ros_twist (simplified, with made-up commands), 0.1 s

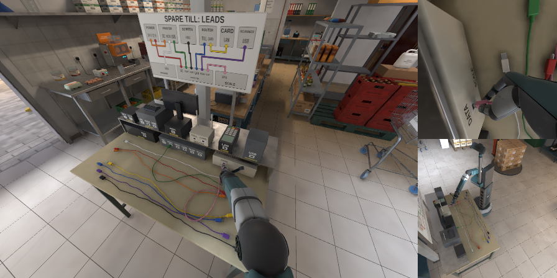R 45 786 44, -13 97 -21, 14 -19 -97, 0, tips 14 37 124, 17 56 126, 6 39 69. Base. Head 89 42. Camera -58 257 766, 2 74 -67, 100 -2 0

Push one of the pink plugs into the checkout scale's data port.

twist: {linear: {x: -0.006, y: 0.005, z: 0.011}, angular: {x: 0.00, y: 0.00, z: 0.00}}
gripper: {position: 0.000}
thumb: {thumb_x: 0.000, thumb_y: 0.000, thumb_z: 0.000}
index: {index_x: 0.000, index_y: 0.000, index_z: 0.000}
middle: {middle_x: 0.000, middle_y: 0.000, middle_z: 0.000}
cmd_vel: {linear: {x: 0.000, y: 0.000}, angular: {z: 0.00}}
head: {pan: 0.00, tilt: 0.00}
